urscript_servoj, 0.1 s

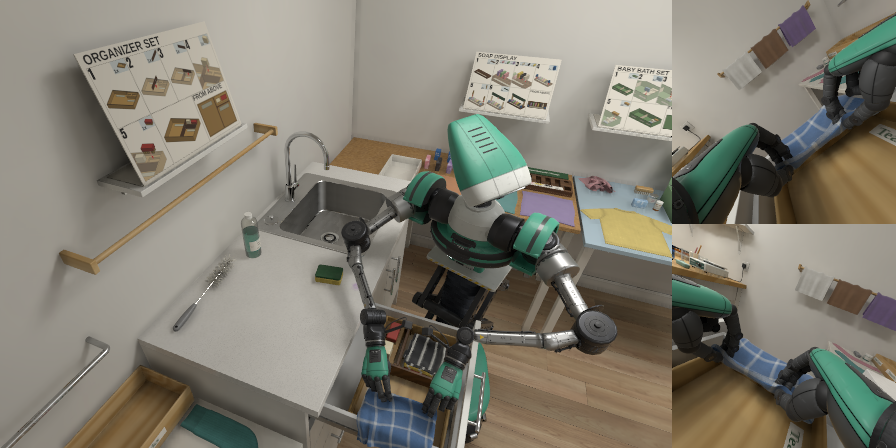R joints 78 24 -86 77 54 -23 43, 633 78 96, 14 44 -89, 83 44 35, 0, tips 17 43 122, 23 58 125, 7 56 124, -10 43 56, -22 42 51. L joints 78 55 -89 113 13 -67 90, 588 191 100, 36 2 -93, -91 -19 -36, 0, tips 17 -43 122, 24 -59 125, 6 -57 124, -11 -43 56, -22 -42 51. Torso joints 228. Base. Camera 1203 375 1164, -60 -53 -59, -67 75 1
servoj([1.3636, 0.4118, -1.5035, 1.3439, 0.9349, -0.4039, 0.7526]) # right
rq_move(255) # right
set_thumb([0.017, 0.043, 0.122]) # right
set_index([0.023, 0.058, 0.125]) # right
set_middle([0.007, 0.056, 0.124]) # right
set_ring([-0.010, 0.043, 0.056]) # right
set_little([-0.022, 0.042, 0.051]) # right
servoj([1.3552, 0.9547, -1.5567, 1.9648, 0.2353, -1.1618, 1.5784]) # left
rq_move(255) # left
set_thumb([0.017, -0.043, 0.122]) # left
set_index([0.024, -0.059, 0.125]) # left
set_middle([0.006, -0.057, 0.124]) # left
set_ring([-0.011, -0.043, 0.056]) # left
set_little([-0.022, -0.042, 0.051]) # left
set_torso([0.228])
set_base([0.000, 0.000, 0.0000])

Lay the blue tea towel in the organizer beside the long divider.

servoj([1.3489, 0.4442, -1.5077, 1.3889, 0.9419, -0.4280, 0.7625]) # right
set_thumb([0.017, 0.052, 0.118]) # right
set_index([0.022, 0.052, 0.122]) # right
set_middle([0.006, 0.052, 0.122]) # right
set_little([-0.021, 0.041, 0.052]) # right
servoj([1.3379, 0.9613, -1.5577, 1.9895, 0.2561, -1.1753, 1.5811]) # left
set_thumb([0.016, -0.051, 0.118]) # left
set_index([0.022, -0.052, 0.122]) # left
set_middle([0.006, -0.053, 0.122]) # left
set_little([-0.021, -0.041, 0.051]) # left
set_base([0.000, 0.000, 0.0003])
